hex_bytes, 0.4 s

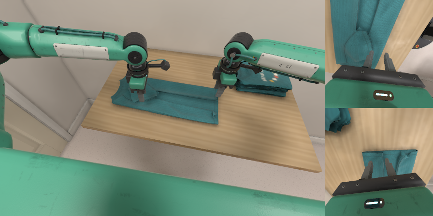R 240 492 430, 0 100 1, -9 1 -100, 36. L -81 471 388, -1 100 -1, -8 -1 -100, 32. Base. Camera 558, 0 82 57, 100 0 0

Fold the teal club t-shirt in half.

7EA90582982D7DA4ADAB39FB7588367FB7F6AA0AC1800800800
